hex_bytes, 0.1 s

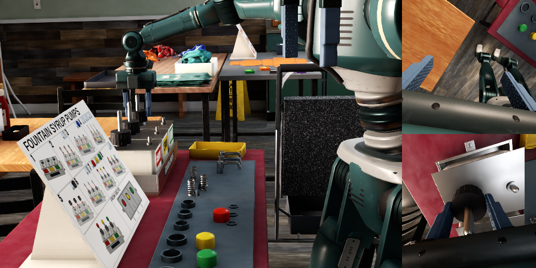R -196 349 1792, 0 100 0, 99 0 -12, 50. L 142 90 842, 0 100 0, -26 0 96, 110. Base. Camera 499, -1 23 97, 100 3 0

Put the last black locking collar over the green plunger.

800800800801802A89A13800800800800800800000800800800
